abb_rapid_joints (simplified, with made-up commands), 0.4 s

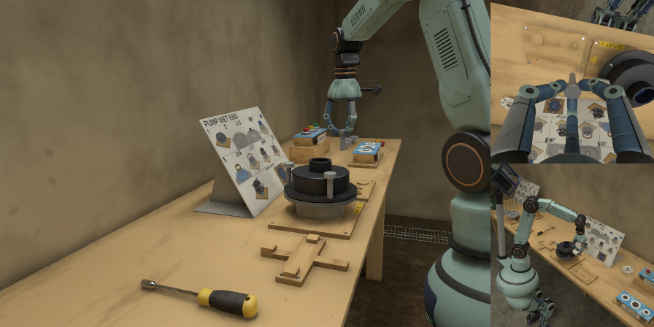R joints 49 6 102 8 66 -121, 289 -315 208, 1 0 -100, 35 94 0, 23, tips 0 -19 146, 17 10 146, -18 10 146. Torso joints 226. Base. Camera 86 792 372, 42 -88 -23, -91 -42 -4
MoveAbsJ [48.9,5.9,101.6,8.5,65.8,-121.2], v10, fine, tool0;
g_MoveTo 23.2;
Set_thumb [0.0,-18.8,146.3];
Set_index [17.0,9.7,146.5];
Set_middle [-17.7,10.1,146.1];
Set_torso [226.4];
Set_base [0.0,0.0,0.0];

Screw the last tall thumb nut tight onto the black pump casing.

MoveAbsJ [42.1,-3.8,112.9,7.7,63.8,-153.7], v300, fine, tool0;
g_MoveTo 8.1;
Set_thumb [0.0,-11.8,143.5];
Set_index [7.1,5.2,142.3];
Set_middle [-8.0,4.2,141.4];
Set_base [0.0,0.1,0.0];
